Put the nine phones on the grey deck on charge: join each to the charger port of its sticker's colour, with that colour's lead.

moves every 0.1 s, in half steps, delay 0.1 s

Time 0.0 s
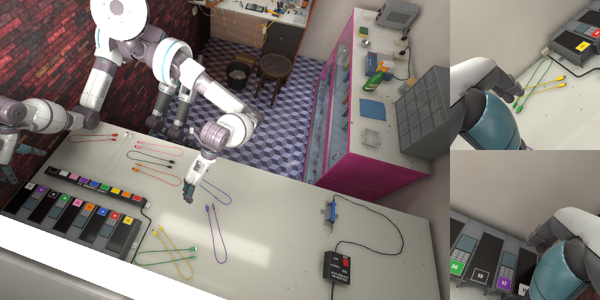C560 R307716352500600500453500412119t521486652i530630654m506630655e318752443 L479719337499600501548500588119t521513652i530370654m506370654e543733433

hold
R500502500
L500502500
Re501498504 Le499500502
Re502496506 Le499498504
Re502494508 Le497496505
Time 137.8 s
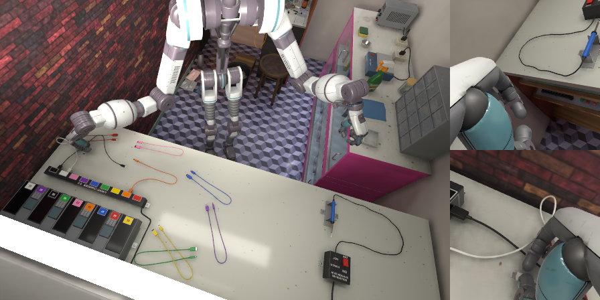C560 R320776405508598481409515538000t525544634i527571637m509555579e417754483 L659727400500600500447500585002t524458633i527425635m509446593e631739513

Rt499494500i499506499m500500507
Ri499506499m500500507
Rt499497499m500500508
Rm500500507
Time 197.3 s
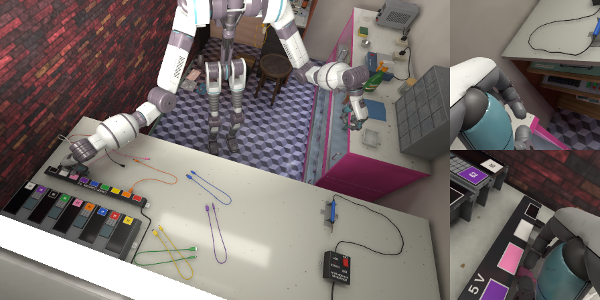C560 R326774370499600490404502528005t526540633i527575636m509556579e426728457 L667727422500600500446500584002t524458633i527425635m509446593e638739535

R504500511499514502500t499501500i499501500m500499506
R506502521499526502500i500501499m500500507
R508506525501520502500m500500507
R507508523m500500507
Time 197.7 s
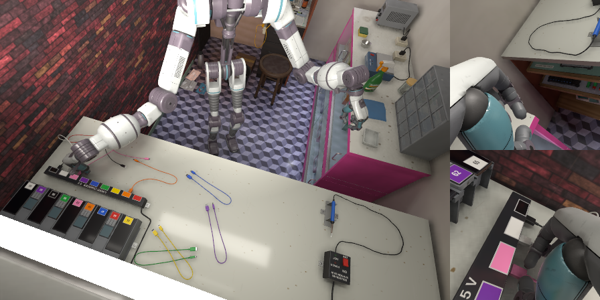C560 R327775374496599490408501540005t525540633i527576635m509555586e428728457 L667727422500600500446500584002t524458633i527425635m509446593e638739535

R505508515m500499505
Rm500499504
Rm500500502
Rt500502500i500499500m500500502
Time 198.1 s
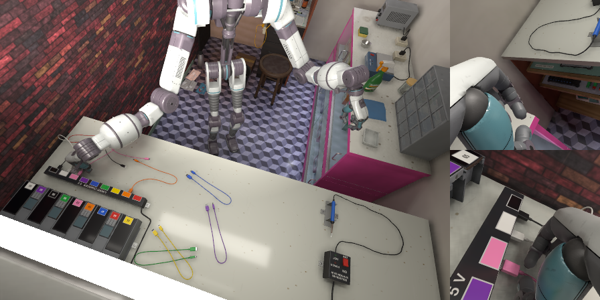C560 R327775376496599490409500540004t525541633i527577635m509554592e429730459 L667727422500600500446500584002t524458633i527425635m509446593e638739535

Rt499505500i500495500
hold
Rt500504500i501495500
Rt500503500i500495500
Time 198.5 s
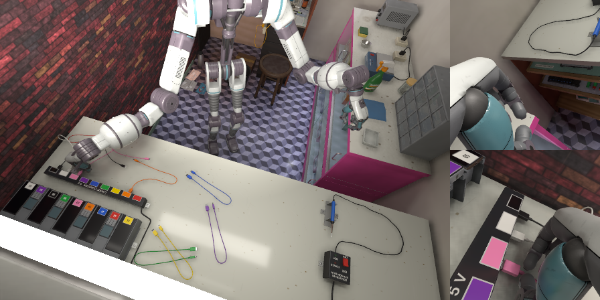C560 R327776376496599491409500540000t524545633i527572635m509554593e429730459 L667727422500600500446500584002t524458633i527425635m509446593e638739535

Rt500503500i500495500
Rt500503500i500495500
Rt500504500i501495500
Rt500504500i501495499
